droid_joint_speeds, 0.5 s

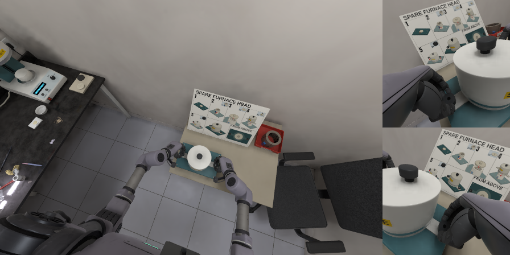R joints -13 0 79 -144 35 154, 368 -87 872, -5 31 -95, 99 14 0, 21, tips 15 27 124, 22 64 125, 5 64 125, -12 43 56, -28 40 51. L joints -13 6 78 -137 34 152, 370 132 872, -4 -31 -95, -99 13 0, 21, tips 15 -27 124, 22 -64 126, 5 -62 125, -12 -43 56, -28 -40 51. Torso joints 694. Base. Camera 213 18 1781, 34 11 -93, 31 -95 0

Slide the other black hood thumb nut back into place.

[0.01, 0.00, -0.05, 0.03, -0.03, -0.04, 0.93, 0.000, 0.000, 0.000, 0.000, 0.000, 0.000, 0.000, 0.000, 0.000, 0.000, 0.000, 0.000, 0.000, 0.000, 0.000, 0.01, -0.01, -0.06, 0.04, -0.03, -0.05, 0.93, 0.000, 0.000, 0.000, 0.000, 0.002, -0.002, 0.000, 0.000, 0.000, 0.000, 0.000, 0.000, 0.000, 0.000, 0.000, 0.000, 0.000, 0.000, 0.000]
